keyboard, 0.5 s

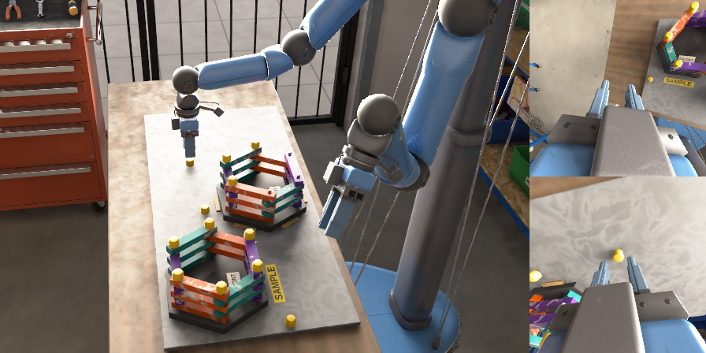R -172 1071 1472, 1 100 0, -20 1 98, 35. L 155 792 858, -33 84 -43, -19 39 90, 32. Base. Camera 2020, 3 62 78, 100 -4 0

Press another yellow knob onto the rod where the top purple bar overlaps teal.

R> f24 w1 e1
